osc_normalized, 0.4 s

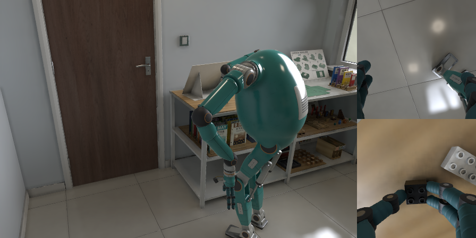R 378 -236 817, 0 0 -100, 89 46 -1, 27, tips 0 -23 145, 12 21 147, -12 22 147. L -8 395 521, 0 -1 -100, 67 -75 1, 126, tips 0 75 145, 12 -74 147, -12 -74 147. Base. Camera -546 1545 1480, 56 -74 -38, -80 -60 0

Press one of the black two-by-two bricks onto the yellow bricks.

[-0.103, -0.232, 0.213, 0.000, -0.002, -0.102, 0.83, 0.000, 0.082, -0.048, 0.000, -0.074, -0.034, 0.000, -0.067, -0.033, 0.000, 0.000, 0.000, 0.000, 0.000, 0.000, -1.00, 0.000, 0.000, 0.000, 0.000, 0.000, 0.000, 0.000, 0.000, 0.000, 0.000, 0.000, 0.000]
